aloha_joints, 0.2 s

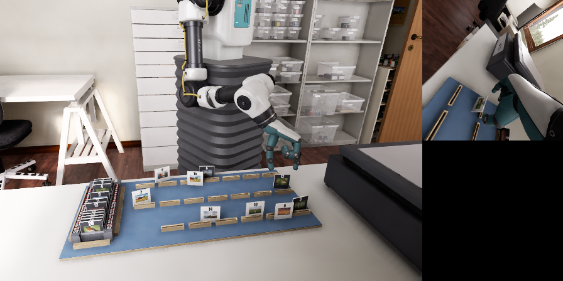R joints 5 7 106 27 -76 -54, 466 -213 82, 21 -16 -97, 61 79 0, 36, tips 15 12 125, 15 81 126, 7 43 74, -10 40 66, -21 39 60. Torso joints 388. Base. Camera 857 -844 460, -69 61 -39, 66 75 2
[0.094, 0.118, 1.857, 0.470, -1.334, -0.946, 0.37, 0.015, 0.012, 0.125, 0.015, 0.081, 0.126, 0.007, 0.043, 0.074, -0.010, 0.040, 0.066, -0.021, 0.039, 0.060, 0.388, 0.000, 0.000, 0.000]

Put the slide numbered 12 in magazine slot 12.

[0.098, 0.117, 1.842, 0.472, -1.324, -0.948, 0.37, 0.015, 0.012, 0.125, 0.015, 0.081, 0.126, 0.007, 0.043, 0.073, -0.010, 0.040, 0.066, -0.021, 0.039, 0.059, 0.388, 0.000, 0.000, 0.000]
